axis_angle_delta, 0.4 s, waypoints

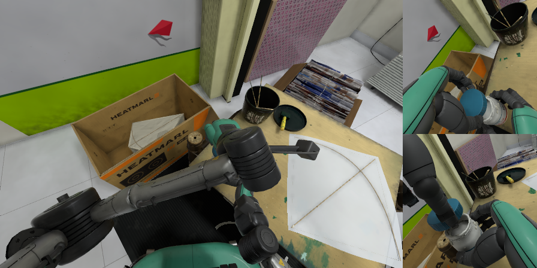R 455 -103 130, 70 55 -47, 62 -78 2, 50, tips 14 12 125, 21 77 125, 4 78 125, -13 76 121, -28 72 109. L 463 -98 203, 0 1 -100, -100 1 0, 46, tips 15 -15 124, 24 -75 126, 7 -77 125, -10 -42 56, -22 -41 51. Camera 287 -8 582, 51 -8 -86, -8 -100 4

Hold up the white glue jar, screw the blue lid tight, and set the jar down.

right position: 0.0 0.0 0.0; rotation: 0.21 0.67 0.71 0.1; gripper: 3.6; thumb: 0.3 3.8 -1.0; index: 0.0 -2.2 -0.5; middle: 0.0 -1.3 -0.3; ring: 0.0 -0.4 -0.1; little: 0.0 0.0 0.0
left position: -0.6 -0.2 -0.9; rotation: -0.63 0.78 -0.01 0.7; gripper: 3.1; thumb: 0.3 -3.7 -1.1; index: -0.3 2.2 -0.5; middle: 0.0 1.9 -0.5; ring: 0.0 0.1 0.1; little: 0.0 0.0 0.0
